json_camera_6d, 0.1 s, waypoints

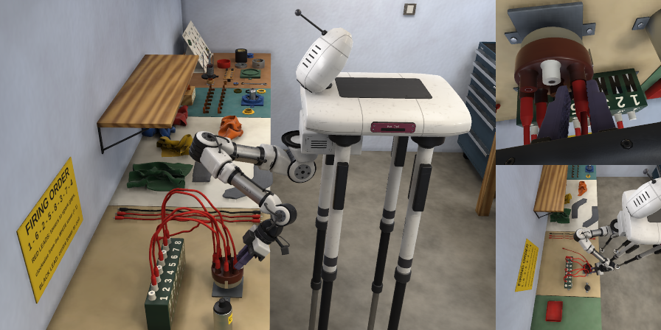R -31 311 1638, -63 71 31, 13 49 -86, 20. Base. Camera 1202, 0 -87 -49
{"arm": {"position": [-0.031, 0.311, 1.638], "rotation": [0.764, 0.507, 0.400, 0.129, 0.487, -0.864], "gripper": 0.020}, "base": [0.000, 0.000, 0.000]}

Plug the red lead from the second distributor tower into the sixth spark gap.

{"arm": {"position": [0.003, 0.287, 1.637], "rotation": [0.816, 0.389, 0.428, 0.210, 0.490, -0.846], "gripper": 0.020}, "base": [0.000, 0.000, 0.000]}
